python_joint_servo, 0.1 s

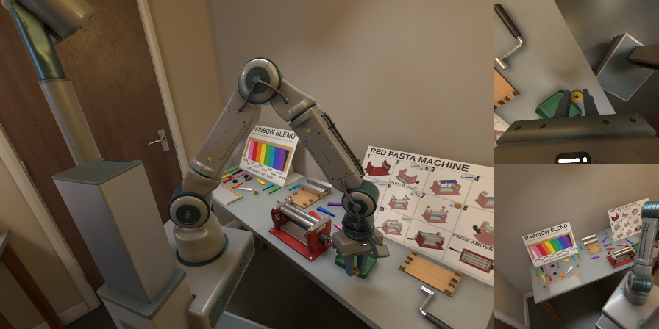R joints 62 33 -23 117 22 34 -134, 135 -439 847, 0 0 -100, -56 83 0, 23. Torso joints 491. Base. Camera -367 -414 1371, 82 42 -38, 40 -91 -13
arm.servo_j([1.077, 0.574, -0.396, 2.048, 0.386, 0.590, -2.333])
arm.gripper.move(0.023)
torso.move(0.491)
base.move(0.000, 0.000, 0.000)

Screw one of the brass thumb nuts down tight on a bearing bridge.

arm.servo_j([0.950, 0.412, -0.433, 2.144, 0.284, 0.645, -2.381])
arm.gripper.move(0.000)
